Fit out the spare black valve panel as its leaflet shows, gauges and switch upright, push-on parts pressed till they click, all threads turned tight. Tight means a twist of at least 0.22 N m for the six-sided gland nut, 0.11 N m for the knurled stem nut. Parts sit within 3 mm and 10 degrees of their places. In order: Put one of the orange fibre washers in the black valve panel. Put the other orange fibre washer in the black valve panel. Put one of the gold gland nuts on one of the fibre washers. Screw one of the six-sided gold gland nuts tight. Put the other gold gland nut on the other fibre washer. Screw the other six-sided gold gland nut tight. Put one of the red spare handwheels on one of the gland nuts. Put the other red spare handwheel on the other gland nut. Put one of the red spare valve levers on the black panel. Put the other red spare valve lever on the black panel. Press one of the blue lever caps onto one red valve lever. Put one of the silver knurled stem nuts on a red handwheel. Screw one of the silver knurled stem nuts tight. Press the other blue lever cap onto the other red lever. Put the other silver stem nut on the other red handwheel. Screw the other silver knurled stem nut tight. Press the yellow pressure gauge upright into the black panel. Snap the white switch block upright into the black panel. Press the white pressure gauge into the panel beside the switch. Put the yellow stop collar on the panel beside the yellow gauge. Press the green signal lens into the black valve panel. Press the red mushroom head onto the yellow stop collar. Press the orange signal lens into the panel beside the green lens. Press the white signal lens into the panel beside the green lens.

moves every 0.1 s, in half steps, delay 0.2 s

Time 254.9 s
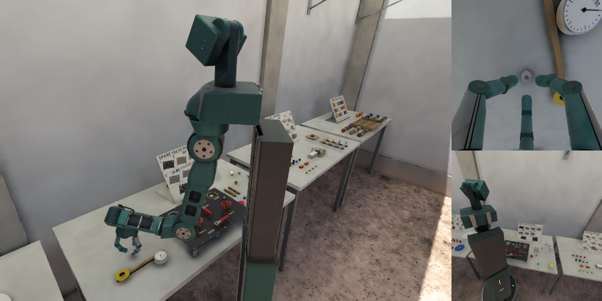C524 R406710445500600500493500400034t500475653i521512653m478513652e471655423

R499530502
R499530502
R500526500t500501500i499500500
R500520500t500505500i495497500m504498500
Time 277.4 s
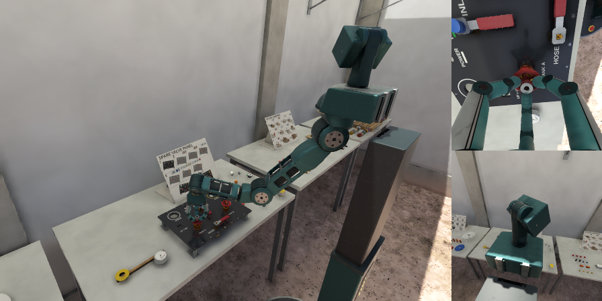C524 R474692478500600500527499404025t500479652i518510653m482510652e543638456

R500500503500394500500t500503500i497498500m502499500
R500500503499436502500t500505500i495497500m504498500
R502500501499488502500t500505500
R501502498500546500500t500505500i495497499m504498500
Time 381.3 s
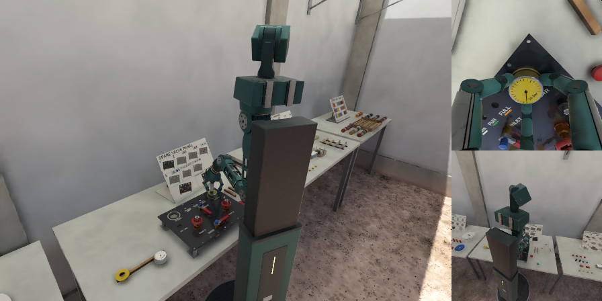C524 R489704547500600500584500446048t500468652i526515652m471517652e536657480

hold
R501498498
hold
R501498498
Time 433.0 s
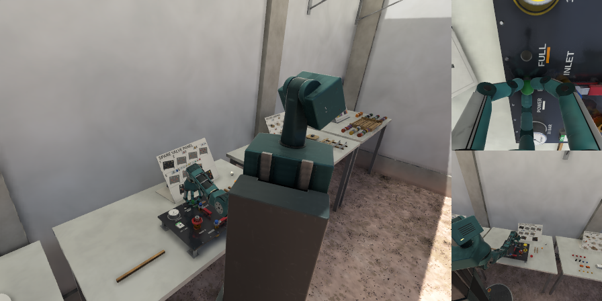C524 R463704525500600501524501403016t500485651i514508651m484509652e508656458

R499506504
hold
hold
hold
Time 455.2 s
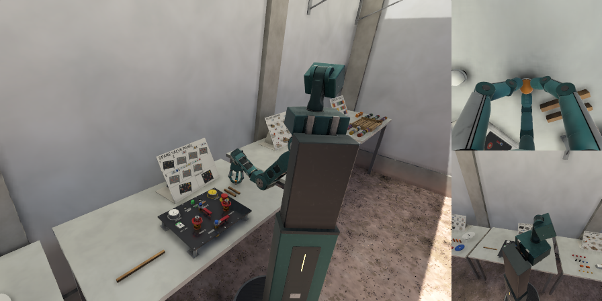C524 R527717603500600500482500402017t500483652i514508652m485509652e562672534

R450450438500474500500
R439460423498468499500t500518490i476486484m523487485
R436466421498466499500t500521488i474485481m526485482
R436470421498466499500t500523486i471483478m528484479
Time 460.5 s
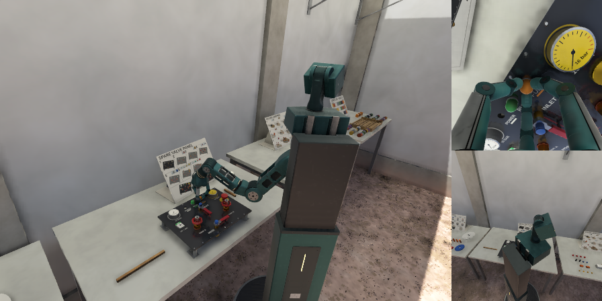C524 R472704534500600500576500435016t500484651i514508651m485509651e544672507

Rt500521488i474485481m526485482
Rt500509496i488493494m512493494
Rt500499500i500500501m500500501
Rt500499500i501500500m499500500
R500500500t500499499i501501499m499501499
Rt500499499i501501499m499501499
Rt500496500i504502500m496502500
Rt500495500i506503500m495503500
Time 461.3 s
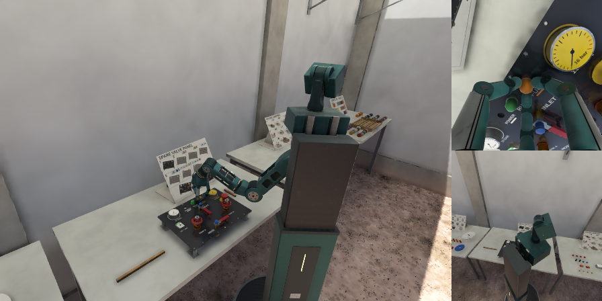C524 R472704534500600500576500435021t500481652i516509652m483510652e544672507

Rt500496501m497502501
hold
R502498501t500497501i503502501m498501501
R503478505
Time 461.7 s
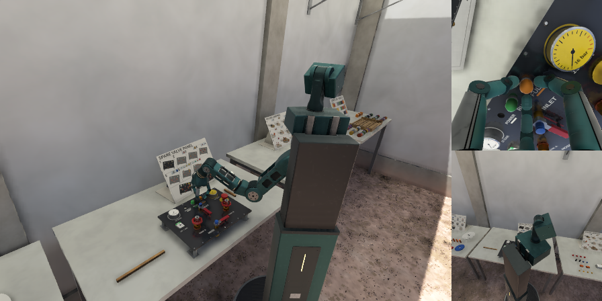C524 R472704534500600500576500435032t500476652i521512652m479512652e544672507

R505452512500502500500t500498500
R518452541500510500500
R535472574498518499500
R547490594498522499500
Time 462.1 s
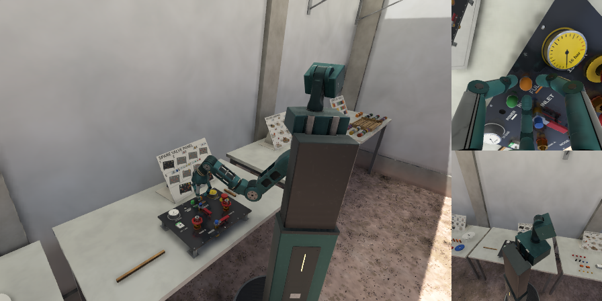C524 R473697536500600500575501434036t500474653i523513653m477513653e543671509

R550500599500524500500
R550506596500524500500
R548508595501524498500
R548508595501524498500
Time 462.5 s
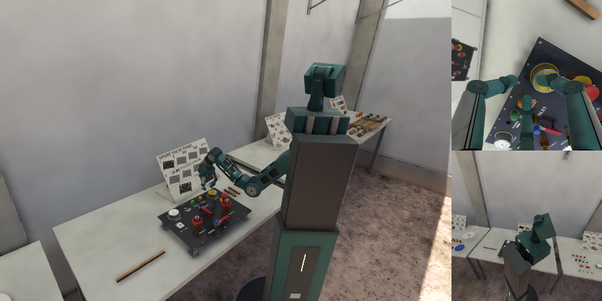C524 R483696556500600499564500423036t500473652i523513653m477513653e546670518

R550508596500522500500
R550508596502522501500
R548508598503522500500
R550508596501522498500
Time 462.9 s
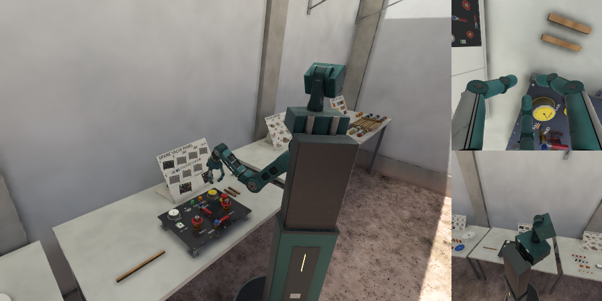C524 R493697576500600499550499413036t500473652i523513653m477513653e549669527

R548508595500520500500
R548508595502520501500
R548508595503520500500
R550508596503518500500
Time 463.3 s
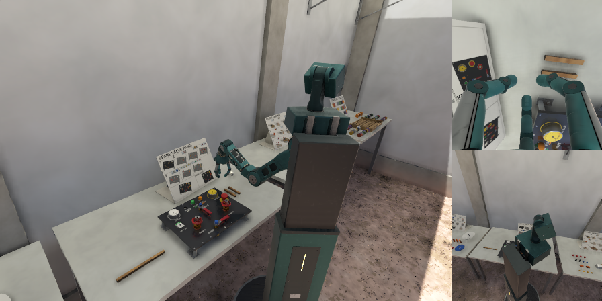C524 R503699597500600499535499406036t500473652i523513653m477513653e552665538

R547510597502518501500
R547514594502518501500
R546518591501516498500
R538524573501512498500
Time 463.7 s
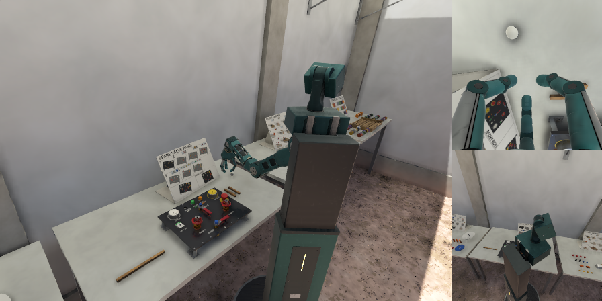C524 R514701618500600499522499402036t500473652i523513653m477513653e554657549

R524528552502508501500
R512522526
R504510508
R500502500
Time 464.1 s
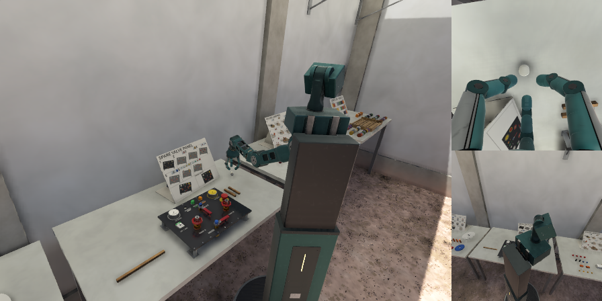C524 R521707632500600499514499401036t500473652i523513653m477513653e556648557

hold
hold
hold
R500510500500506500500
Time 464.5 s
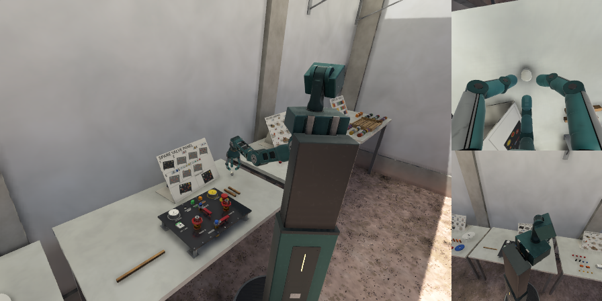C524 R521707632500600500514500401036t500473652i523513653m477513653e556648557

R500522500500512500500
R500528500500514500500
R500530500501514498500
R499528502
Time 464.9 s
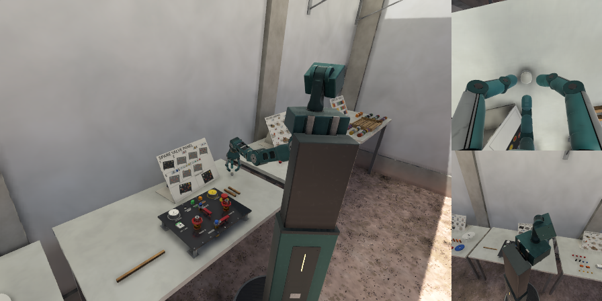C524 R521711632500600499507499400036t500473652i523513653m477513653e555647558

R500524500t500503500i497498500m503498500
R500516500t500505500i495497500m505497500
R500510500t500505500
Rt500505500i495497500m505497500
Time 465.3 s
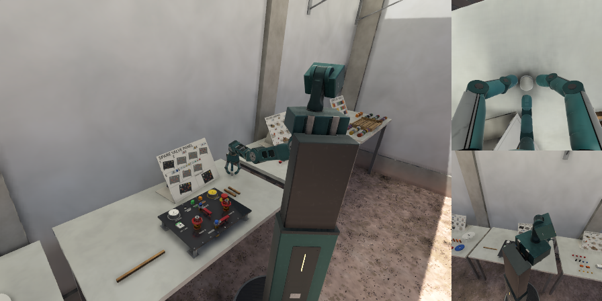C524 R521716632500600500504500400033t500475652i522513653m479512653e554645558

R500502500t500505500i495497500m505497500
R500504500t500505500i495497500m505497500
Rt500503500i495497500m505497500
Rt500509496i488493493m513493493
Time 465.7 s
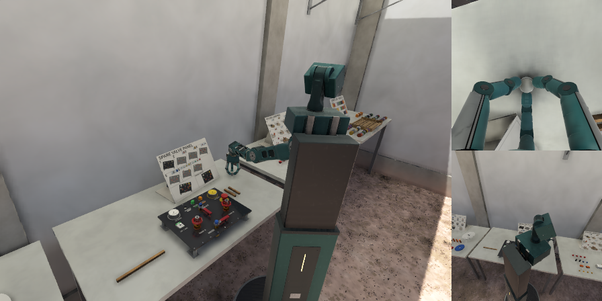C524 R521717632500600500504500400020t500481653i516509653m484509653e553644559

Rt500518489i476486483m524486483
Rt500526484i468481474m532481474
Ri469482476m531482475
R500496500
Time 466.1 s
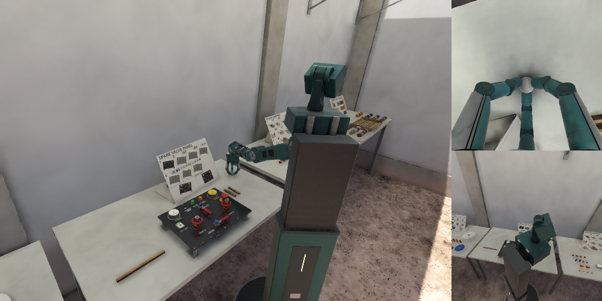C524 R521717632500600500504500400016t500483652i514508652m486508652e553644559

R498470496
R492442488500502500500
R478434461
R461440431500502500500
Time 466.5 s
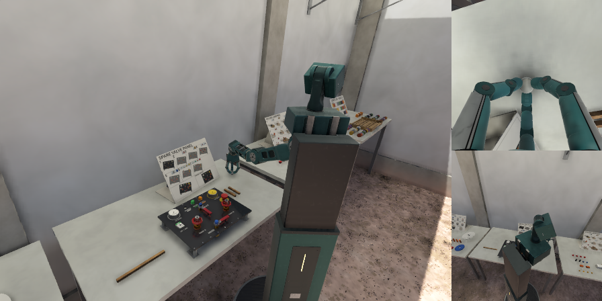C524 R520711631500600500503500400016t500483652i514508652m486508652e554648557

R449458411499504502500
R443472403497504500500
R443484400
R442488402498502499500
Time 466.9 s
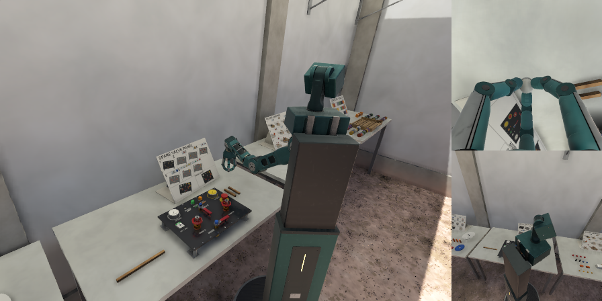C524 R512702617499600501501501400016t500483652i514508652m486508652e552656549

R443488403
R442488402
R443490400
R443488400
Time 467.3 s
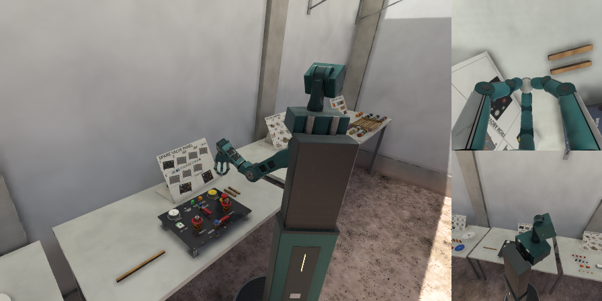C524 R498699593500600501500501400016t500483652i514508652m486508652e546663534

R443488403
R443488403498498499500
R443488403
R443488403500498500500
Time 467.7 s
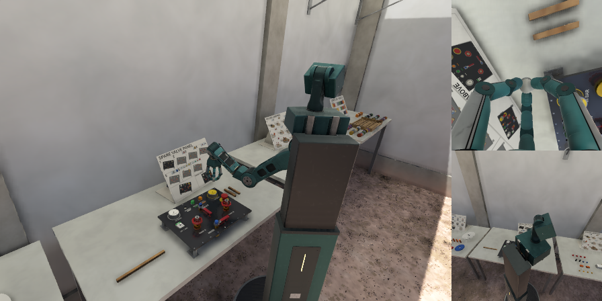C524 R486696572500600500500500400016t500483652i514508652m486508652e540664524

R443488403500498500500
R443488400
R442488402497498500500
R443488403
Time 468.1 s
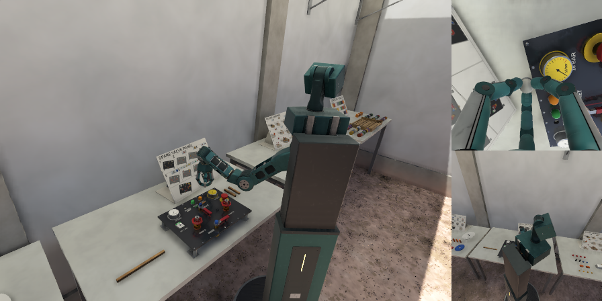C524 R476694554500600501502501400016t500483652i514508652m486508652e534662517

R443488403500498500500
R443492403500498500500
R445504404
R449518411
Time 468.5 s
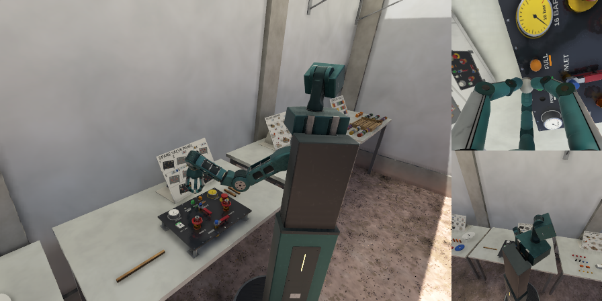C524 R462692530500600500503500400016t500483652i514508652m486508652e524655504

R465534436
R478542464
R492530485
hold
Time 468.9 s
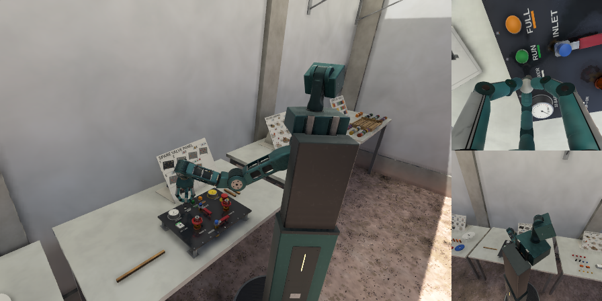C524 R454698516501600500503500400016t500483652i514508652m486508652e520649497

hold
hold
hold
hold
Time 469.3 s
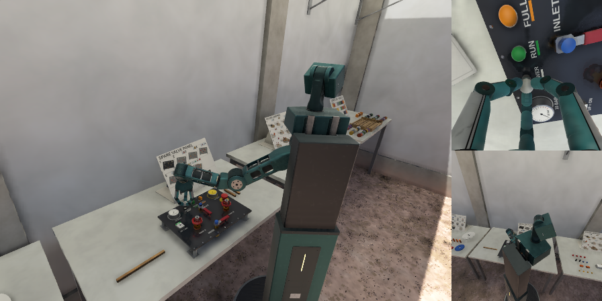C524 R454699515500600500503500400016t500483652i514508652m486508652e520649496

Ri470482477m530482476
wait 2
R499502502i470481477m530482476
R499506502i470481477m530482476
R500510500i470481477m530482476
R502512501i470481477m530482476
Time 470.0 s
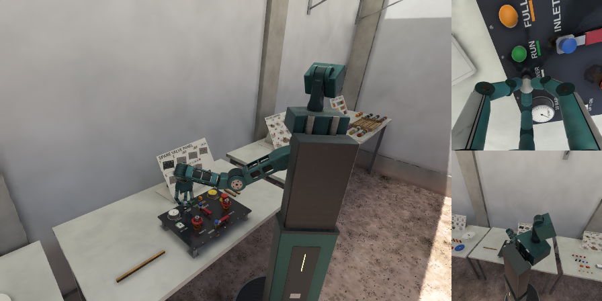C524 R454700516500600500503500400016t500483652i514508652m486508652e520649496

R502512501i471481477m530482476
R500510500i471481477m530482476
R501510498i471481477m530481476
R500512500t500524486i471481477m530481476
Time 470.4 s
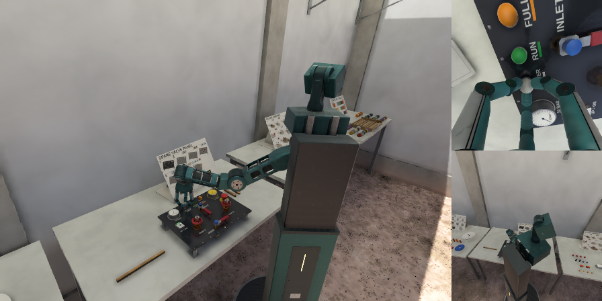C524 R454702516500600500503500400016t500483652i514508652m486508652e520650497

R500516500i471481477m530481476
R500512500i471481477m530481476
R502516501i471481477m530481476
R500520500i471481477m530481476
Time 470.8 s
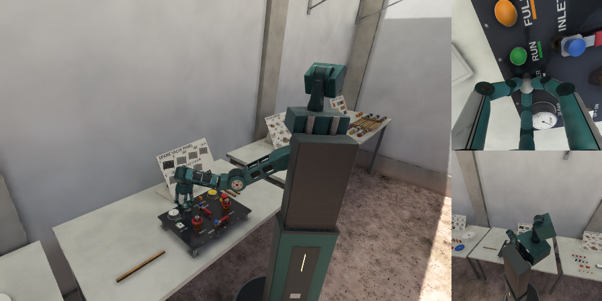C524 R454704516500600500503500400016t500483652i514508652m486508652e520650496

R500526500i471481477m530481476
R500530500i471481477m530481476
R496502502
R499502502
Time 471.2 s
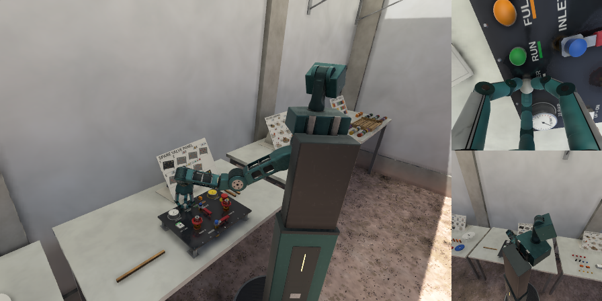C524 R454704515499600500503500400016t500483651i514508651m487508652e520649496

hold
R499504502
hold
hold
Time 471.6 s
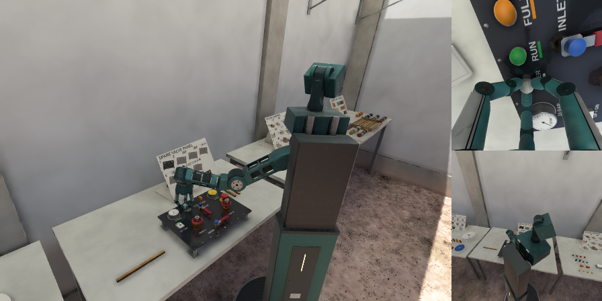C524 R454704515500600500503500400016t500483651i514508652m487508652e520650496

R500498503
R500492503
hold
hold
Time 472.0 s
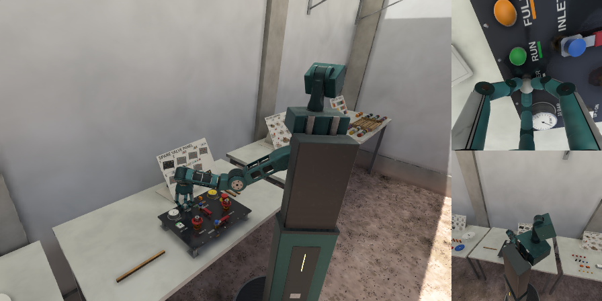C524 R454704515500600500503500400016t500483651i514508652m486508652e520650496

R503498500
hold
hold
hold
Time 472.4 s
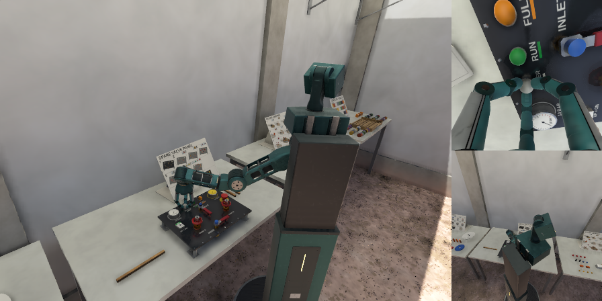C524 R454704515500600500503500400016t500483651i514508652m486508652e520650496

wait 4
Rt500523487i471483479m529483478
Rt500512494i485491491m515491491
Rt500499500i499500500m501500500
Ri501500500m499500500
R500500500t500499500i501501500m499500500
Rt500499499i501501499m499500499
Rt500497499i502501499m498501499
Rt500494500i505503500m494504500
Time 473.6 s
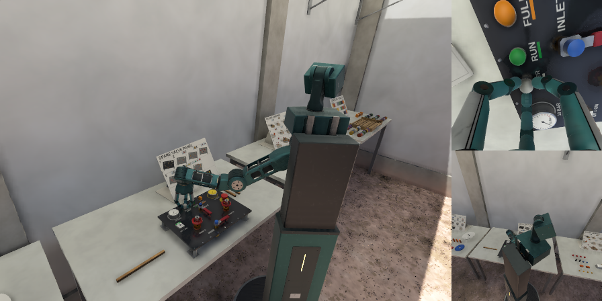C524 R454704515500600500503500400021t500481652i516509652m484509653e520650496

Rt500495501
Rt500498501
Rt500499501i502501501
R502482501500496500500t500494500i506504500m494503500
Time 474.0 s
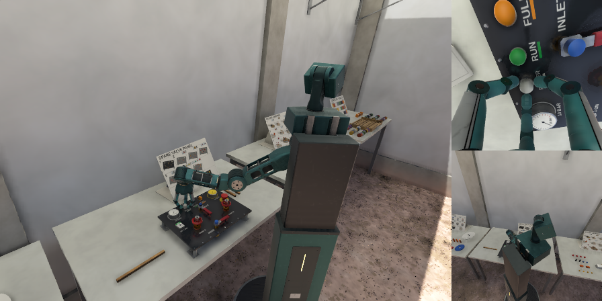C524 R454704515500600500503500400031t500476652i520512652m480512652e520650496

R500456503500490500500t500488500i511506500m490506500
R499438502500476500500t500484500i514508500m486508500
R500430500500456500500t500483500i516509500m485509500
R501430498500444500500t500488500
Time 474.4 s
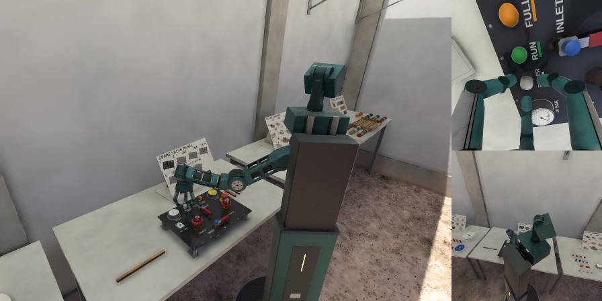C524 R454698516500600500509500400049t500466652i528516652m472516653e521651497

R503428500500440500500
R503428500500438500500
R503430500500438500500
R503430500500440500500
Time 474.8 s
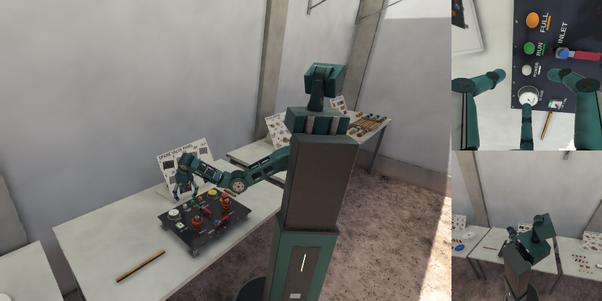C524 R454682516500600500547500412078t500452652i541524652m459524653e522653498

R504432498498442499500
R508442494498448499500
R512458492500458500500
R512474495500474500500
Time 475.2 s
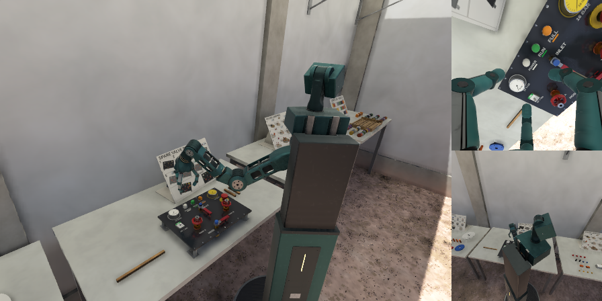C524 R455668515500600500580500440079t500452652i542524652m459524653e521650501

hold
hold
hold
hold
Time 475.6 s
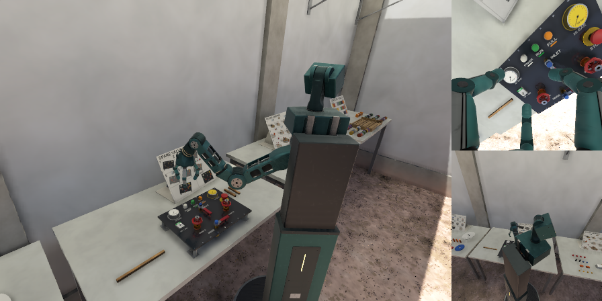C524 R456663514500600500589500454079t500452652i542524652m459524653e521650501

hold
hold
hold
hold
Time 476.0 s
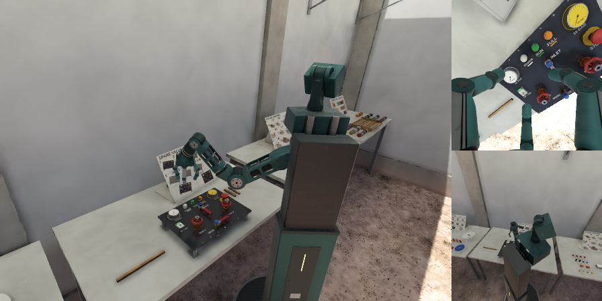C524 R456663514500600500589500454079t500452652i542524652m459524653e521650501

hold
hold
hold
hold
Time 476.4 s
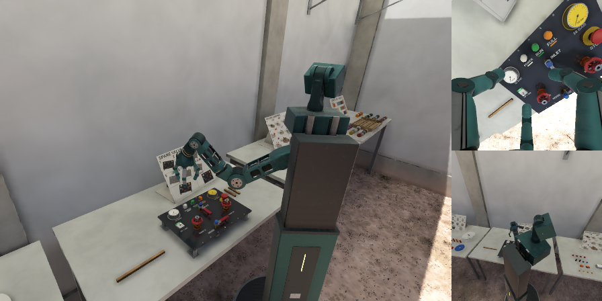C524 R456663514500600500589500454079t500452652i542524652m459524653e521650501

hold
hold
hold
hold
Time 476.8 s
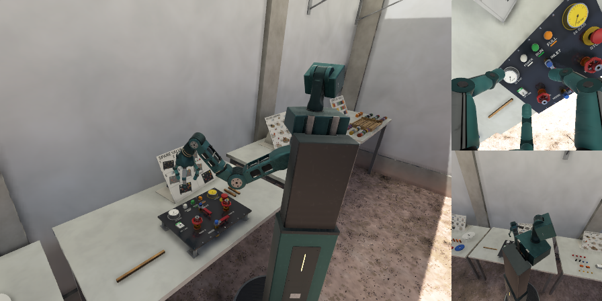C524 R456663514500600500589500454079t500452652i542524652m459524653e521650501

done
